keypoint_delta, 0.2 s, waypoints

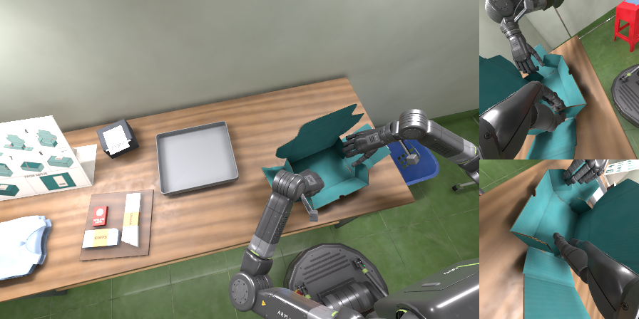R 441 845 436, 19 95 24, -97 23 -12, 0, tips 64 96 79, 23 81 105, 5 85 111, -14 78 106, -31 69 91. L 216 835 266, 0 100 0, -88 0 -48, 0, tips 15 -39 124, 23 -52 125, 7 -53 125, -9 -40 60, -21 -40 54. Base. Camera 910, -2 90 43, 100 3 0

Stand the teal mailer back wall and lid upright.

R499503502501500500502500500t500500501i500500500m500501501r500500500l500500500 L494505521496501497503501502t501488496i499506497m500505497r500500498l500499499 B500500500
